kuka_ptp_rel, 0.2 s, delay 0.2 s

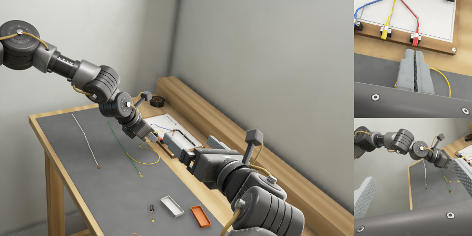R joints 67 47 -30 85 -63 39 -103, 603 -232 295, 17 98 -7, 95 -18 -27, 110. L joints 100 7 -122 65 -40 -13 -35, 787 96 40, 68 -8 -73, -12 -99 0, 1. Torso joints 652. Camera 100 -673 738, 61 60 -51, 75 -65 14

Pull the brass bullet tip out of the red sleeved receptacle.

R: PTP_REL {A1 0.03, A2 0.00, A3 -0.09, A4 -0.19, A5 -0.03, A6 0.11, A7 -0.14}
L: PTP_REL {A1 0.24, A2 3.80, A3 -0.59, A4 1.59, A5 1.72, A6 0.41, A7 -2.34}
L: GRIP(0.0)
